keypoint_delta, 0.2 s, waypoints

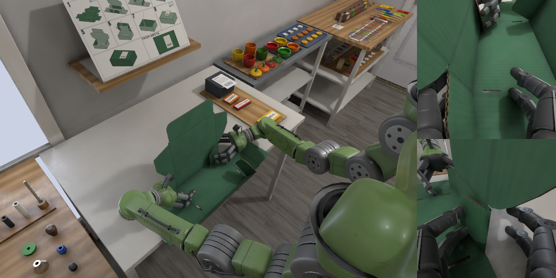R 42 867 753, -91 24 -34, -36 0 93, 62, tips 18 -39 147, 18 38 147, -18 38 147, -18 -38 147. L -73 869 569, 53 57 63, 73 8 -68, 71, tips 19 43 147, 18 -44 147, -18 -43 146, -18 44 147. Base. Camera 1703, 2 72 69, 100 -3 0

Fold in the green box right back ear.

R514499514511502480495501504t500491500i500509500m500508500r500492500 L503511499485500512509498491t500500500i500507500m500499500r500480499 B500500500
